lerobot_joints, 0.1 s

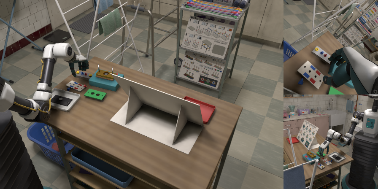R joints 30 5 99 -2 -91 10, 560 -276 102, 0 0 -100, 98 -20 0, 50, tips 15 15 124, 21 81 125, 4 79 125, -12 79 122, -28 82 110. Torso joints 360. Base. Camera -614 -804 993, 75 11 -65, 14 -99 -1
{"j1.pos": 29.7, "j2.pos": 4.7, "j3.pos": 99.2, "j4.pos": -2.4, "j5.pos": -90.9, "j6.pos": 9.7, "grip.pos": 52, "thumb_x.pos": 15.1, "thumb_y.pos": 15.5, "thumb_z.pos": 124.5, "index_x.pos": 20.7, "index_y.pos": 80.9, "index_z.pos": 125.4, "middle_x.pos": 4.0, "middle_y.pos": 79.2, "middle_z.pos": 125.1, "ring_x.pos": -12.4, "ring_y.pos": 79.1, "ring_z.pos": 121.6, "little_x.pos": -27.6, "little_y.pos": 82.1, "little_z.pos": 109.7, "t1.pos": 359.6, "forward.pos": 0.0, "left.pos": 0.0, "turn_left.pos": 0.0}

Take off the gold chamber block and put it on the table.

{"j1.pos": 35.0, "j2.pos": 11.1, "j3.pos": 97.1, "j4.pos": 4.1, "j5.pos": -94.2, "j6.pos": 10.5, "grip.pos": 62, "thumb_x.pos": 14.8, "thumb_y.pos": 9.4, "thumb_z.pos": 124.8, "index_x.pos": 20.7, "index_y.pos": 83.9, "index_z.pos": 125.4, "middle_x.pos": 4.1, "middle_y.pos": 84.3, "middle_z.pos": 125.5, "ring_x.pos": -12.4, "ring_y.pos": 85.0, "ring_z.pos": 121.5, "little_x.pos": -27.5, "little_y.pos": 87.2, "little_z.pos": 109.5, "t1.pos": 359.6, "forward.pos": -0.1, "left.pos": -0.1, "turn_left.pos": 0.0}
